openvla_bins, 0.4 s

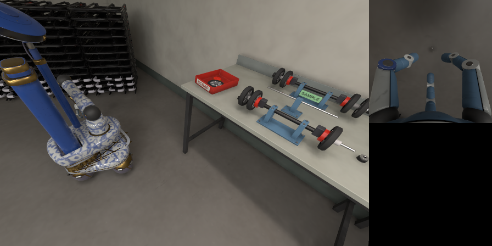R -1052 -85 1613, 5 80 60, -97 18 -16, 53, tips 0 -36 147, 29 17 147, -29 17 147. Base. Camera 1357, 5 -73 -68

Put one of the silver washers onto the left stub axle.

112 179 180 140 120 137 85 128 132 129 129 128 129 126 128 129 128 128 128
